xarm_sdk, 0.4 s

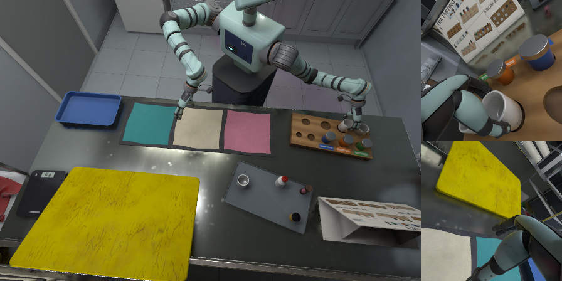R 557 63 194, 0 0 -100, 100 0 0, 81, tips 13 -10 103, 18 89 104, 3 90 105. L -31 679 71, 0 0 -100, -51 -86 0, 47, tips 12 -9 105, 18 -69 105, 3 -69 105. Base. Camera 906 530 1055, -33 -29 -90, -68 73 1
right.set_servo_cartesian([557.1, 62.7, 194.3, -179.9, 0.1, 90.0])
right.set_gripper_position(850)
right.move_thumb(12.6, -10.3, 103.3)
right.move_index(17.8, 89.0, 104.3)
right.move_middle(3.4, 89.6, 105.3)
left.set_servo_cartesian([-30.8, 679.2, 70.8, 179.9, 0.0, -30.6])
left.set_gripper_position(498)
left.move_thumb(12.3, -9.2, 104.7)
left.move_index(18.0, -69.2, 105.5)
left.move_middle(3.4, -68.9, 105.4)
base.move(0.0, 0.0, 0.0)

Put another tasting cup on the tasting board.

right.set_servo_cartesian([557.1, 62.7, 194.4, -179.9, 0.0, 90.0])
left.set_servo_cartesian([-31.3, 679.9, 61.7, 180.3, 0.1, -30.6])
left.set_gripper_position(342)
left.move_thumb(13.7, -27.2, 102.7)
left.move_index(16.9, -57.8, 104.4)
left.move_middle(3.6, -63.0, 104.4)
